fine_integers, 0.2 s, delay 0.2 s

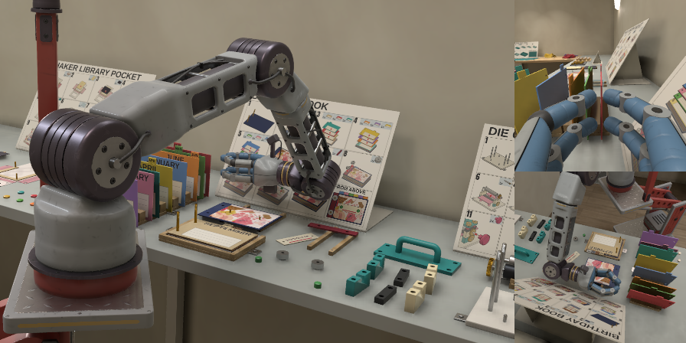R 605 600 103, -76 64 -5, 65 76 -1, 7, tips 18 -11 147, 18 11 147, -18 12 147, -18 -12 146. Base. Camera 326 -1056 557, 20 94 -27, 98 -19 6
60534,59964,10310,-5689,-15426,-5345,661,1850,-1125,14667,1842,1137,14700,-1842,1171,14680,-1842,-1154,14633,0,0,0

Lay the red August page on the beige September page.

56439,63394,9640,-5703,-15421,-5338,618,1850,-1130,14672,1842,1125,14704,-1842,1078,14614,-1842,-1109,14643,-9,15,-1
